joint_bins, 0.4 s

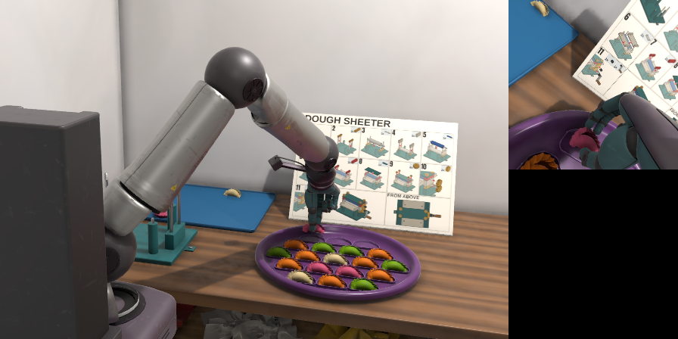R joints 56 40 27 86 12 28 -49, 572 -293 45, 0 0 -100, 100 1 0, 27, tips 15 25 124, 23 67 125, 6 67 125, -10 41 61, -22 40 55. Torso joints 570. Base. Camera -701 -413 547, 94 20 -28, 22 -98 3

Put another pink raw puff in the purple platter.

121 130 120 135 128 111 139 32 128 128 128 128 128 128 128 128 128 128 128 128 128 128 128 128 128 128 128
